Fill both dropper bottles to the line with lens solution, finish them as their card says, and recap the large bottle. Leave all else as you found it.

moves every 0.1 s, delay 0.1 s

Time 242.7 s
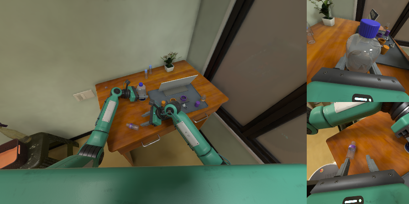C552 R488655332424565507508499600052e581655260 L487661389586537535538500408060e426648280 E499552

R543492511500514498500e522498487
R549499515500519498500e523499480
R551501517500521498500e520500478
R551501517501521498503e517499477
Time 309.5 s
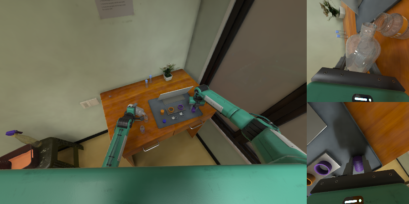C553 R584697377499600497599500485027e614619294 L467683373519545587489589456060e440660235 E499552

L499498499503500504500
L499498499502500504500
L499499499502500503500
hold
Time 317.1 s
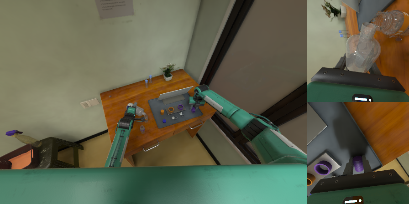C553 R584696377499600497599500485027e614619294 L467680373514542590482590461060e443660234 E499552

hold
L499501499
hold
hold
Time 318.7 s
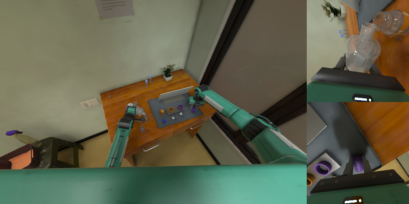C553 R584696377499600497599500485027e614619294 L467680373514541590482590461060e443660234 E499552

hold
hold
hold
hold
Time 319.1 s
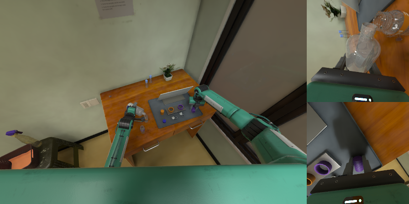C553 R584696377499600497599500485027e614619294 L467680374515542590482590461060e442660234 E499552

hold
hold
hold
hold
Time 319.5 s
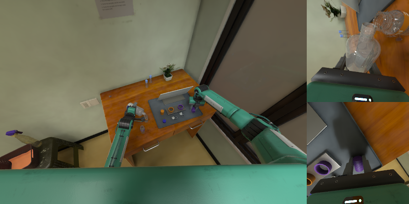C553 R584696377499600497599500485027e614619294 L467680374515542590482590461060e442660234 E499552

hold
hold
hold
L499503499499500499500
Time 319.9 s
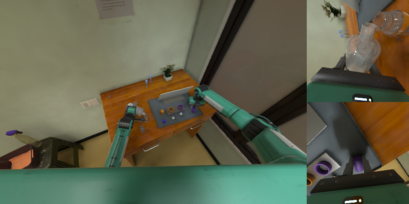C553 R584696377499600497599500485027e614619294 L467680374515542590482590461060e442660234 E499552

L500506498498500497500
L500506499497500495500e491500505
L500507499496500494500
L500505499496500494500
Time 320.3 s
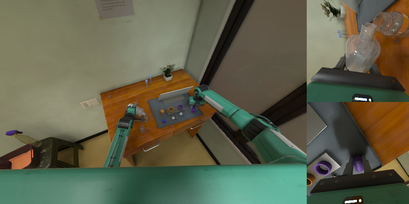C553 R584697377499600497599500485027e614619294 L467682373517544588487590458060e440660235 E499552

L500502498496500494500
L500500498497500495500
L500499498498500495500
L500498499
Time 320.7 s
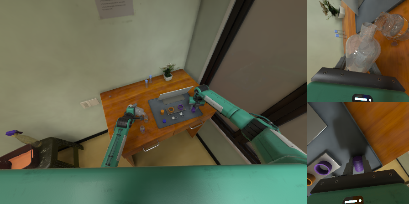C553 R584697377499600497599500485027e614619294 L467684373521548585495588452060e438660236 E499552

hold
hold
hold
hold
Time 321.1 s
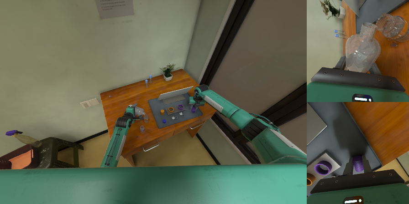C553 R584697377499600497599500485027e614619294 L468684373522548585497587451060e437660236 E499552

hold
hold
hold
hold
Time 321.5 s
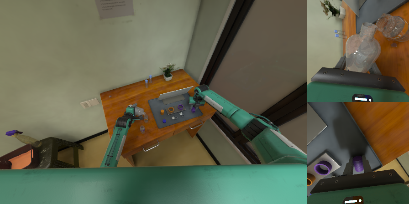C553 R584697377499600497599500485027e614619294 L468684373522548585497587452060e437660236 E499552

hold
hold
hold
L499497499502500503500
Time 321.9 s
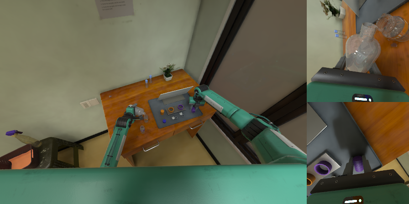C553 R584697377499600497599500485027e614619294 L468684373522548585497587452060e437660236 E499552

L498495500503500506500
L498495500504500507500
L498496499504500506500
L498497499504500505500
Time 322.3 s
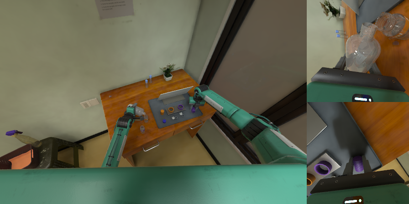C553 R584697377499600497599500485027e614619294 L467683373519546587490589455060e439660235 E499552

L498497499503500505500
L499497499502500505500
L499497499503500505500
L499498499503500504500
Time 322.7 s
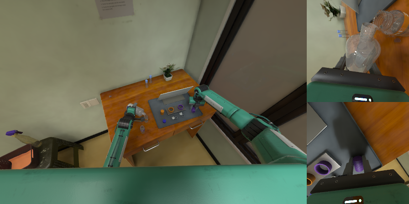C553 R584697377499600497599500485027e614619294 L467681373516543589484590459060e441660234 E499552

L499499499502500503500
hold
L499500499
hold
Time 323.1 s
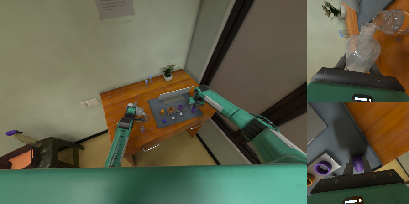C553 R584697377499600497599500485027e614619294 L467681373515542590482590461060e442660234 E499552

hold
hold
hold
hold
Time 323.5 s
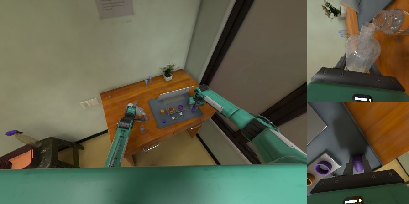C553 R584697377499600497599500485027e614619294 L467680373514541590482590461060e442660234 E499552

hold
hold
hold
L499502499500500500500
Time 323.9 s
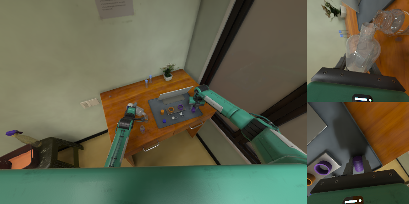C553 R584697377499600497599500485027e614619294 L467681373514542590482590461060e442660234 E499552

L499504499499500498500
L500506499497500496500
L500506499496500494500
L500505499496500493500
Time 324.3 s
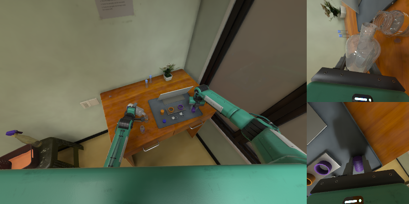C553 R584697377499600497599500485027e614619294 L467682373517544588487590458060e440660235 E499552

L501503498496500493500
L501500498497500494500
L500499499498501495500
L500499499
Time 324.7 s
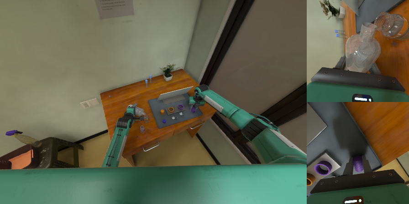C553 R584697377499600497599500485027e614619294 L468684373521547586495588453060e439660235 E499552

L499499499499500499500
hold
hold
hold
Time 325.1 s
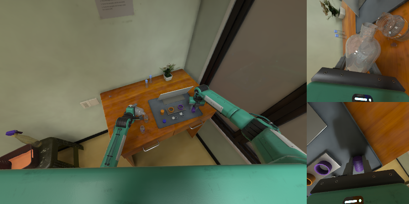C553 R584697377499600497599500485027e614619294 L468684373522548585497587451060e438660236 E499552

hold
hold
hold
hold
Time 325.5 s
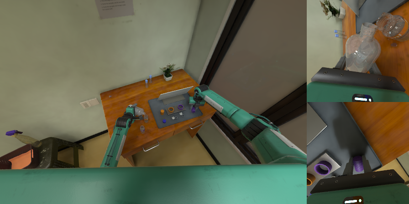C553 R584697377499600497599500485027e614619294 L468684373522548585497587451060e438660236 E499552

hold
R499498499
R499495499 L500500499500500499500
R500489499 L500501499499500498500
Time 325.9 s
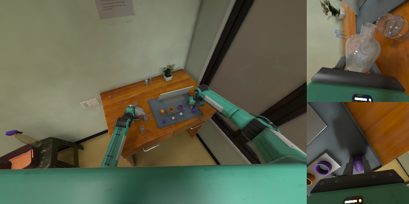C553 R584696377499600497599500485027e614619294 L468684373522548585497587451060e438660236 E499552

R500481499 L500500499497500495500e492500506
R500475499 L500498498495500492500
R499475499503499502500 L500496498494500489500
R498480498506496504500 L500495498493500488500
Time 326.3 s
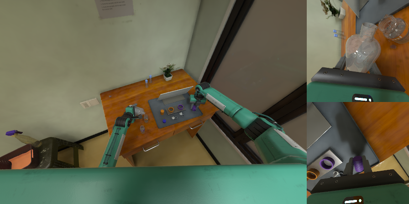C553 R584689377499600497599500485027e617617294 L468685373526550583503585447060e435660237 E499552

R499490497510494508500 L501494498492500488500
R498497498514492510500 L502493498492500487500
R498500497517491511500 L503493497492500486500
R498499497518491511500 L503493497492501485500
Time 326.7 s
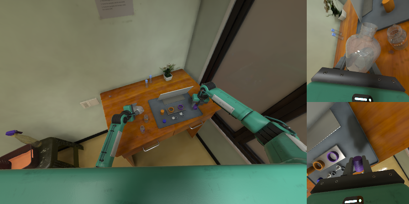C553 R583684377487598515599513497027e627617282 L469682372537554575521574436060e432660241 E499552

R498498497519491510500 L505494501491501484500e491498514
R498498497519491509500e514506470 L508494506490501482500
R498498497519492509500 L514494513489502479500
R499498497519493508500 L518495519487503477500
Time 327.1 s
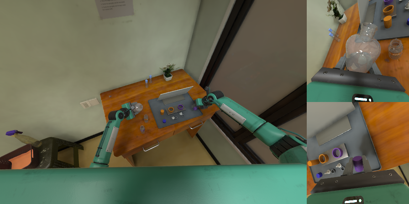C552 R583684376470587539595525516027e634618269 L472680374552553567537556426060e430659249 E499552

R498498497520493508500 L521494523485504475500
R498498496520493507500 L522494524484505475500
R498496496520493507500 L522495524484505477500
R498495496521493506500 L520497522484505480500
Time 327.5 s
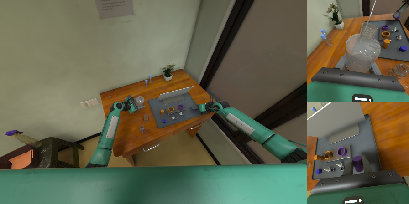C553 R582683375457569558590527535027e637619258 L482679385574544551547520414060e435654267 E499552

R498495496521495506500e494516477 L513503514489503487500
R498495496521496505500e478535469 L505510505495501495500
R498495495521496505500e462548465 L500508499
R499494494522496505500e451551467 L498501498500500500500
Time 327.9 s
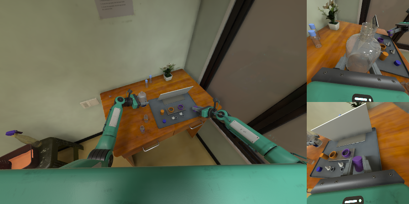C553 R582682373448548571585522548027e634627249 L487682390583538542545500411060e437650275 E499552

R500494495523497504500 L499499499
R500495496523499504500
R499497496522499504500
R499500495519499503500
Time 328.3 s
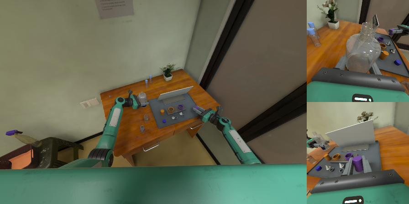C553 R583680371443516580582508557027e606649237 L487682390583538542545500411060e437650276 E499552

R499506497512500501500
R498512498505500500500
R498509499 L499499499
hold
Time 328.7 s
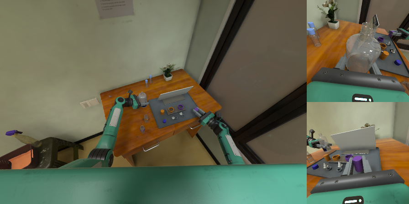C553 R583684370442503581581500558027e598653238 L487682390583538542545500411060e437650276 E499552

hold
hold
hold
hold
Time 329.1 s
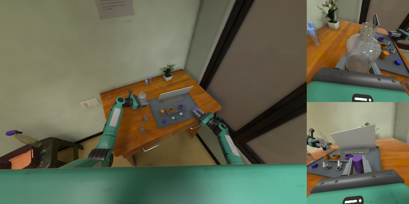C553 R583684370442503581581500558027e598653239 L487683390583538542545500411060e437650276 E499552

hold
L498499499
hold
hold
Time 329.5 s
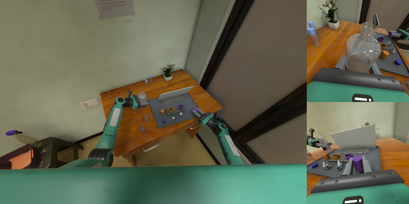C553 R583684370442503581581500558027e598653239 L486683390583538542545500411060e437650276 E499552

L500498499
L500499499
R499504500 L500504499
R498510500 L499510499
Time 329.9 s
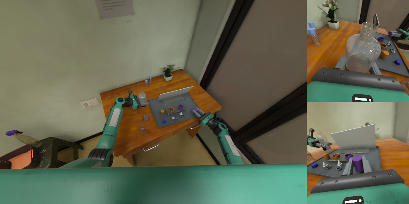C553 R583684370442503581581500558027e598653239 L486683390583538542545500411060e437650276 E499552

R497512500 L499513499
R498510500 L499513499
R499507500 L500509499
R499504499 L500504499
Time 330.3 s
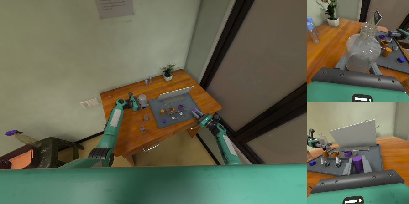C553 R582690370442503581581500558027e595654241 L486689390583538542545500411060e438650277 E499552

L499503499500500500500
hold
hold
R499502499 L500504499500500500522
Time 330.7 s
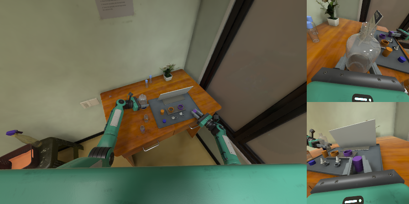C552 R582690371442503581581500558027e595654242 L486689391583537542545500411060e438650278 E499552

R499501499499500500520 L499504498
L496498497
R500497499 L491494494
R501493497 L482491489
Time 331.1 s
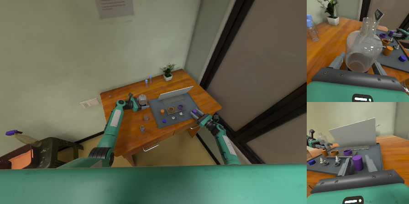C553 R582690371442503581581501558047e595654241 L485689390583538542545500411082e437650276 E499552

R502490495 L475488486
R504484492 L472487485
R507478490 L472487483501501500500
R505478490497501499500 L477491475500505500500
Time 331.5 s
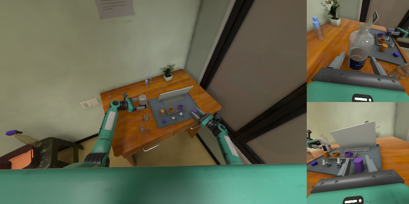C553 R584685368442503581581501558047e599653236 L475685384583538542545500411082e430653269 E499552

R500481492492500498500 L484496465500510500495
R492490497484500496500 L492502455500516500500
R486498501478501495500 L498507448500520499495
R486501501479502495500 L500507451500519499500
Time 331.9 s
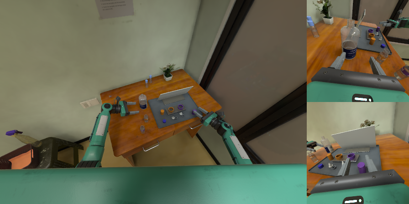C552 R583679367443516580582506557047e610647232 L469684371588538530532500405077e424655263 E499552

R488501500482503496500 L500506457500517499495
R489501500483503496495 L500505461500516498500
R492501499485502496500e537453539 L499504468500513498495
R494501498487502497495e517473526 L499503473500510499500
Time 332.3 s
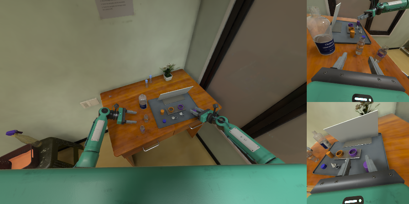C552 R577679368448544574585517550042e638622248 L469687349593536503504500400064e417656256 E499552

R493500498488503497500e503492514 L499502475500510499495
R493499500489503497496e495503508 L499502476500510499500
R490500500485504496500 L499503477500509499496
R487500501480505494500 L499503479500507498500
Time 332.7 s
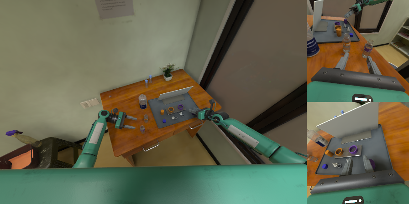C552 R574680368452556567587521544033e639621251 L469688340593535491490500400058e415656254 E499552

R485499501478507492500 L499502486500505499500
R485498500477508491500e483507533 L499500494
R485498499477509490500e482502539
R486497499478509490500
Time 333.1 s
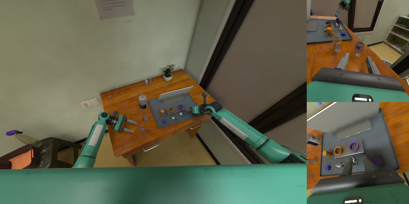C552 R568680368467582546594524524033e630625265 L469689334592534484483500401054e414656252 E499552

R486497499478509489500
R486497498479509488500
R486495498480509488500
R487495498481509488500
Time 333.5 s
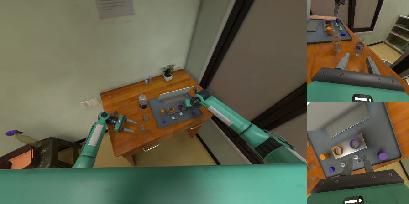C553 R561680368486597520599513504033e618626282 L469689334592534484483500401054e414656252 E499552

R490496498485508490500
R493497498491505493500
R496498498495503496500
hold
